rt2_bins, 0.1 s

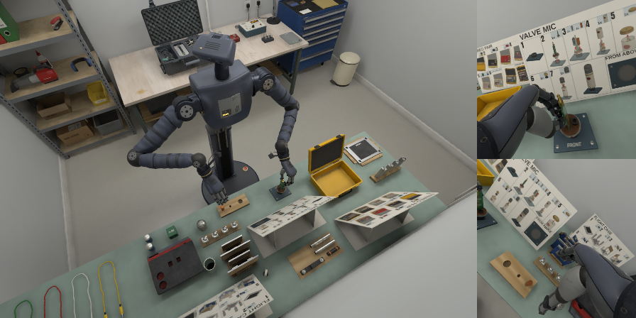R 414 -228 1039, 0 1 -100, 97 23 0, 96, tips 15 -12 123, 21 106 124, 4 106 125, -13 107 122, -28 104 102. L 472 159 903, 22 -33 -92, -96 -24 -14, 11, tips 16 -34 124, 24 -60 126, 5 -59 125, -10 -43 56, -22 -41 51. Base. Camera 972 -372 2153, -51 24 -82, 46 89 -3

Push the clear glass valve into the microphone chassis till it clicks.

0 128 128 128 128 128 128 0 128 128 128 128 128 128 128 128 128 128 128 128 128 128 128 128 128 128 128 128 128 255 128 128 128 128 128 128 128 128 128 128 128 128 128 128 128 128 128 128
